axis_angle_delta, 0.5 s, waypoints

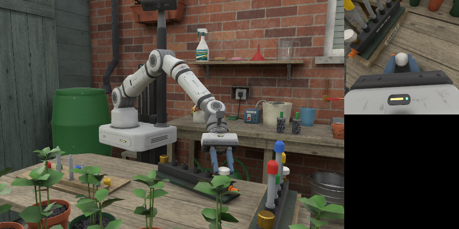R 340 772 86, 56 50 -66, 68 -74 2, 34. Camera 1053 1165 373, -76 -63 -15, -64 77 1

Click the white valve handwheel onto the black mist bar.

position: 0.2 0.1 -2.7; rotation: -0.64 0.77 -0.02 1.1; gripper: 0.0
